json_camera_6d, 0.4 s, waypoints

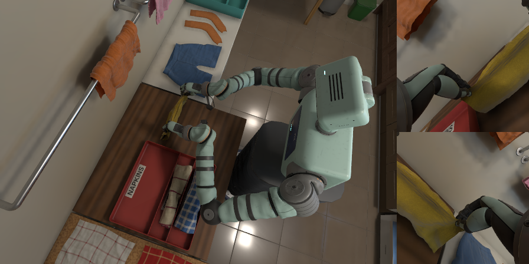R -67 -184 1061, -48 18 86, -81 -47 -35, 0, tips 14 36 103, 19 45 105, 7 44 104. L -136 -10 985, -49 19 85, 81 47 36, 0, tips 13 -32 106, 18 -44 106, 3 -42 106. Base. Camera 1024, 8 -37 -92
{"right": {"position": [-0.067, -0.184, 1.061], "rotation": [-0.338, 0.864, -0.373, -0.809, -0.469, -0.355], "gripper": 0.000, "thumb": [0.014, 0.036, 0.103], "index": [0.019, 0.045, 0.105], "middle": [0.007, 0.044, 0.104]}, "left": {"position": [-0.136, -0.010, 0.985], "rotation": [0.335, -0.862, 0.381, 0.806, 0.472, 0.358], "gripper": 0.000, "thumb": [0.013, -0.032, 0.106], "index": [0.018, -0.044, 0.106], "middle": [0.003, -0.042, 0.106]}, "base": [0.000, 0.000, 0.000]}

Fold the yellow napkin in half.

{"right": {"position": [-0.044, -0.171, 1.075], "rotation": [-0.331, 0.867, -0.372, -0.772, -0.476, -0.422], "gripper": 0.000, "thumb": [0.018, 0.068, 0.084], "index": [0.016, 0.023, 0.092], "middle": [0.005, 0.034, 0.098]}, "left": {"position": [-0.112, 0.004, 0.999], "rotation": [0.336, -0.861, 0.382, 0.804, 0.473, 0.361], "gripper": 0.000, "thumb": [0.019, -0.073, 0.081], "index": [0.015, -0.016, 0.090], "middle": [0.005, -0.028, 0.097]}, "base": [0.000, 0.000, 0.000]}
